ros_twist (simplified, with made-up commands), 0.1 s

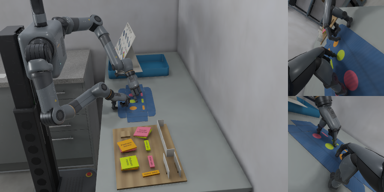R 427 36 8, 11 20 -97, 96 24 16, 35, tips 17 11 111, 27 80 112, 6 44 74, -13 40 67. L 524 153 15, 31 1 -95, -10 99 -2, 72, tips 17 13 121, 29 -107 123, 6 -44 75, -13 -40 67. Base. Camera 453 -1511 909, 6 88 -47, 100 -9 -3

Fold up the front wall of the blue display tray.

right_twist: {linear: {x: 0.004, y: -0.001, z: 0.012}, angular: {x: 0.00, y: 0.00, z: 0.00}}
right_gripper: {position: 0.032}
right_thumb: {thumb_x: 0.000, thumb_y: 0.000, thumb_z: 0.000}
right_index: {index_x: 0.000, index_y: 0.000, index_z: 0.000}
right_middle: {middle_x: 0.000, middle_y: 0.000, middle_z: 0.000}
right_ring: {ring_x: 0.000, ring_y: 0.000, ring_z: 0.000}
left_twist: {linear: {x: 0.000, y: 0.001, z: -0.005}, angular: {x: 0.00, y: 0.00, z: 0.00}}
left_gripper: {position: 0.068}
left_thumb: {thumb_x: 0.000, thumb_y: 0.000, thumb_z: 0.000}
left_index: {index_x: 0.000, index_y: 0.000, index_z: 0.000}
left_middle: {middle_x: 0.000, middle_y: 0.000, middle_z: 0.000}
left_ring: {ring_x: 0.000, ring_y: 0.000, ring_z: 0.000}
cmd_vel: {linear: {x: 0.000, y: 0.000}, angular: {z: 0.00}}
